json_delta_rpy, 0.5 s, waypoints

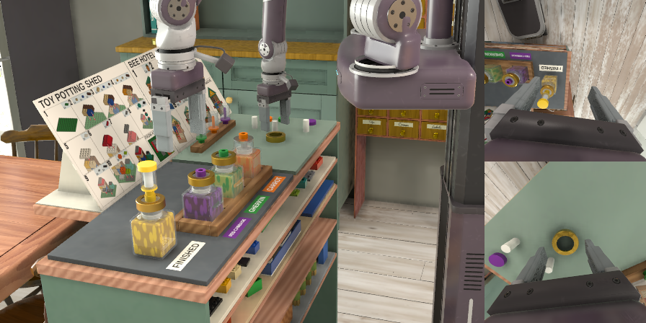R 341 -393 923, -1 0 -100, 60 80 0, 74. L 413 393 1155, 1 0 -100, 34 94 0, 94. Base. Camera 120 1490 1534, 16 -92 -36, -99 -15 -4

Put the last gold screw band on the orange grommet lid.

{"right": {"position": {"x": -0.3, "y": -0.4, "z": -35.0}}, "left": {"position": {"x": 0.2, "y": 0.1, "z": -0.2}, "rotation": {"roll": 0.1, "pitch": 0.0, "yaw": 0.1}}, "base": {"forward": 0.3, "left": 0.3, "turn_left": 0.0}}
